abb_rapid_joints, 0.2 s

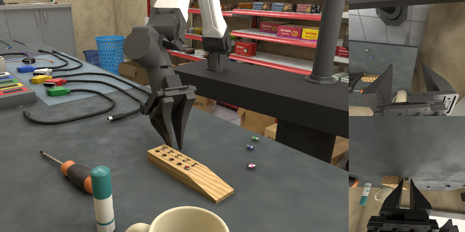R joints 19 36 103 9 58 -40, 490 -77 16, 25 66 -71, -93 36 0, 18. L joints 12 3 102 71 89 15, 315 232 172, 7 -4 -100, -5 100 -4, 75. Camera 900 324 317, -66 -65 -38, -70 72 0
T_ROB_R: MoveAbsJ [19.4,35.7,102.8,8.6,57.7,-39.8], vmax, fine, tool0;
T_ROB_R: g_MoveTo 18.0;
T_ROB_L: MoveAbsJ [11.8,3.3,101.7,70.7,88.7,14.8], vmax, fine, tool0;
T_ROB_L: g_MoveTo 75.0;

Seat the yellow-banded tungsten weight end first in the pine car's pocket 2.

T_ROB_R: MoveAbsJ [19.4,36.1,102.7,8.6,57.6,-39.8], vmax, fine, tool0;
